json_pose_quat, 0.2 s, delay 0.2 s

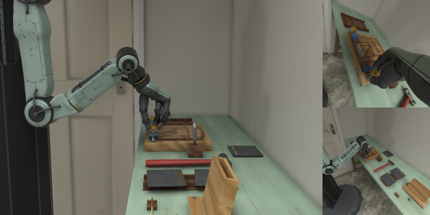R 319 307 914, 1 -1 -100, 8 100 -1, 20, tips 20 34 149, 32 73 150, 8 75 149, -13 51 68. Base. Camera 1331 -672 1210, -70 70 -16, 71 70 0
{"arm": {"position": [0.319, 0.307, 0.914], "rotation": [0.003, 0.040, 0.999, -0.003], "gripper": 0.020, "thumb": [0.020, 0.034, 0.149], "index": [0.032, 0.073, 0.150], "middle": [0.008, 0.075, 0.149], "ring": [-0.013, 0.051, 0.068]}, "base": [0.000, 0.000, 0.000]}

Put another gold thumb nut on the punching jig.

{"arm": {"position": [0.317, 0.307, 0.909], "rotation": [0.003, 0.040, 0.999, -0.002], "gripper": 0.005, "thumb": [0.022, 0.051, 0.144], "index": [0.030, 0.064, 0.147], "middle": [0.008, 0.069, 0.147]}}
